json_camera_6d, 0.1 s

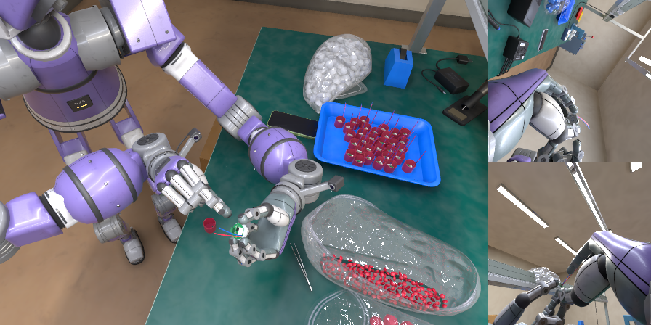R -34 67 463, 74 61 -28, -15 -25 -96, 15, tips 15 26 124, 15 68 125, 7 44 74, -10 41 66. L -1 100 454, -59 -20 -78, 16 -98 13, 16, tips 15 -29 124, 24 -59 125, 5 -61 125, -10 -43 56. Camera 1453, 1 -61 -80
{"right": {"position": [-0.034, 0.067, 0.463], "rotation": [0.652, -0.753, 0.094, -0.153, -0.252, -0.956], "gripper": 0.015, "thumb": [0.015, 0.026, 0.124], "index": [0.015, 0.068, 0.125], "middle": [0.007, 0.044, 0.074], "ring": [-0.010, 0.041, 0.066]}, "left": {"position": [-0.001, 0.100, 0.454], "rotation": [0.794, 0.054, -0.606, 0.164, -0.978, 0.128], "gripper": 0.016, "thumb": [0.015, -0.029, 0.124], "index": [0.024, -0.059, 0.125], "middle": [0.005, -0.061, 0.125], "ring": [-0.010, -0.043, 0.056]}}

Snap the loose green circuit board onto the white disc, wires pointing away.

{"right": {"position": [-0.034, 0.071, 0.467], "rotation": [0.614, -0.789, 0.015, -0.311, -0.260, -0.914], "gripper": 0.016, "thumb": [0.015, 0.026, 0.124], "index": [0.015, 0.067, 0.125], "middle": [0.006, 0.044, 0.074], "ring": [-0.010, 0.041, 0.065]}, "left": {"position": [-0.001, 0.101, 0.454], "rotation": [0.794, 0.054, -0.606, 0.165, -0.978, 0.128], "gripper": 0.002, "thumb": [0.015, -0.044, 0.120], "index": [0.023, -0.053, 0.123], "middle": [0.006, -0.051, 0.120], "ring": [-0.010, -0.044, 0.056]}}
